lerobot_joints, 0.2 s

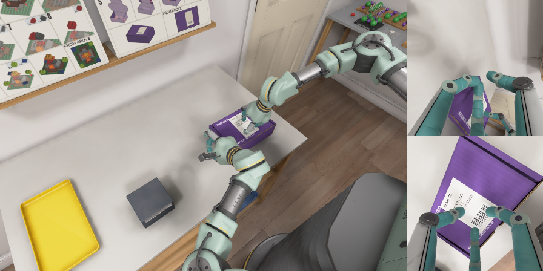R joints 98 32 -117 94 99 -74 -81, 584 -192 900, 26 -5 -97, -95 20 -26, 44, tips 0 -30 146, 26 15 146, -26 15 146. L joints 62 23 -77 107 41 -86 -74, 620 4 952, 79 -26 -56, 59 8 80, 14, tips 0 32 146, 6 4 143, -4 5 144. Torso joints 386. Base. Camera 338 382 1624, 38 -45 -80, -75 -67 2
{"right_j1.pos": 97.5, "right_j2.pos": 31.6, "right_j3.pos": -117.1, "right_j4.pos": 94.0, "right_j5.pos": 99.4, "right_j6.pos": -73.8, "right_j7.pos": -80.8, "right_grip.pos": 31, "right_thumb_x.pos": 0.0, "right_thumb_y.pos": -29.7, "right_thumb_z.pos": 146.5, "right_index_x.pos": 26.4, "right_index_y.pos": 15.4, "right_index_z.pos": 146.3, "right_middle_x.pos": -26.2, "right_middle_y.pos": 14.8, "right_middle_z.pos": 146.5, "left_j1.pos": 62.4, "left_j2.pos": 22.9, "left_j3.pos": -76.8, "left_j4.pos": 107.3, "left_j5.pos": 40.7, "left_j6.pos": -85.6, "left_j7.pos": -74.0, "left_grip.pos": 10, "left_thumb_x.pos": 0.0, "left_thumb_y.pos": 31.8, "left_thumb_z.pos": 146.4, "left_index_x.pos": 5.9, "left_index_y.pos": 4.2, "left_index_z.pos": 143.2, "left_middle_x.pos": -4.4, "left_middle_y.pos": 4.8, "left_middle_z.pos": 144.1, "t1.pos": 385.7, "forward.pos": 0.0, "left.pos": 0.0, "turn_left.pos": 0.0}

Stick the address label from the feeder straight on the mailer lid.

{"right_j1.pos": 96.2, "right_j2.pos": 31.5, "right_j3.pos": -117.2, "right_j4.pos": 93.7, "right_j5.pos": 98.2, "right_j6.pos": -73.1, "right_j7.pos": -80.7, "right_grip.pos": 32, "right_thumb_x.pos": 0.0, "right_thumb_y.pos": -29.0, "right_thumb_z.pos": 146.0, "right_index_x.pos": 26.2, "right_index_y.pos": 15.5, "right_index_z.pos": 146.4, "right_middle_x.pos": -26.3, "right_middle_y.pos": 15.0, "right_middle_z.pos": 146.6, "left_j1.pos": 62.4, "left_j2.pos": 22.9, "left_j3.pos": -76.8, "left_j4.pos": 107.2, "left_j5.pos": 40.7, "left_j6.pos": -85.5, "left_j7.pos": -74.1, "left_grip.pos": 17, "left_thumb_x.pos": 0.0, "left_thumb_y.pos": 31.6, "left_thumb_z.pos": 146.5, "left_index_x.pos": -11.3, "left_index_y.pos": 6.4, "left_index_z.pos": 133.0, "left_middle_x.pos": 14.3, "left_middle_y.pos": 8.0, "left_middle_z.pos": 132.2, "t1.pos": 385.7, "forward.pos": 0.1, "left.pos": 0.0, "turn_left.pos": 0.0}
